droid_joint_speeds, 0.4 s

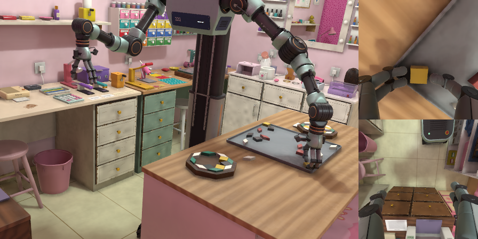R joints 29 7 85 7 -114 -91, 553 -283 242, 0 0 -100, 0 100 0, 126, tips 0 -75 146, 12 74 147, -12 74 147. L joints -20 54 44 80 -51 -13, 174 699 16, 0 0 -100, -81 -59 0, 40, tips 0 29 130, 12 -28 131, -12 -28 131. Torso joints 931. Base. Camera 1572 1002 629, -77 -54 -33, -60 80 8

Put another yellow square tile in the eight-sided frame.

[0.00, 0.00, -0.01, 0.00, 0.00, 0.00, 0.00, 0.000, 0.000, 0.000, 0.000, 0.000, 0.000, 0.000, 0.000, 0.000, 0.00, 0.00, 0.00, 0.00, 0.00, 0.00, 0.77, 0.000, -0.019, 0.000, 0.000, 0.015, 0.000, 0.000, 0.013, -0.001, 0.000, 0.000, 0.000, 0.000]
